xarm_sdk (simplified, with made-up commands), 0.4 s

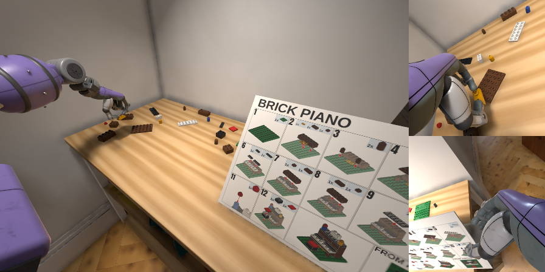R 508 -315 271, -14 81 -56, 85 -19 -48, 37, tips 15 21 124, 24 73 125, 6 72 125, -10 40 66. L 460 645 104, 0 0 -100, -98 -22 0, 11, tips 17 -28 107, 18 -64 108, 6 -44 63, -10 -42 56. Base. Head 35 35. Camera 201 50 398, 67 47 -57, 57 -82 0
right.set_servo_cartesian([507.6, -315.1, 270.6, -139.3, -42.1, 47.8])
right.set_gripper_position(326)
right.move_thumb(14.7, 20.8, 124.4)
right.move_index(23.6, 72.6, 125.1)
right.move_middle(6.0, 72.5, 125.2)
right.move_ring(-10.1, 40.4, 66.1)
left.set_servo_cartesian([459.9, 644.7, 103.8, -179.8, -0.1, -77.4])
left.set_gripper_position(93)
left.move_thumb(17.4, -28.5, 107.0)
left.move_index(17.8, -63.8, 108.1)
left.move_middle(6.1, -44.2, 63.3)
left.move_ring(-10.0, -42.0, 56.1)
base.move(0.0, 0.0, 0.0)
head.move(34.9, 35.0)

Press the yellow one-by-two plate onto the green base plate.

right.set_servo_cartesian([507.6, -315.1, 270.7, -139.3, -42.1, 47.8])
right.move_thumb(14.5, 20.3, 124.2)
right.move_index(24.1, 71.9, 125.6)
right.move_middle(6.5, 72.5, 125.0)
right.move_ring(-10.1, 40.4, 66.2)
left.set_servo_cartesian([460.3, 644.5, 103.4, -179.9, -0.1, -77.3])
left.set_gripper_position(0)
left.move_thumb(17.6, -34.2, 104.5)
left.move_index(18.8, -57.9, 105.6)
left.move_middle(6.1, -44.3, 63.3)
left.move_ring(-9.9, -41.2, 56.5)
base.move(-3.4, 5.7, -1.3)
head.move(34.7, 35.0)
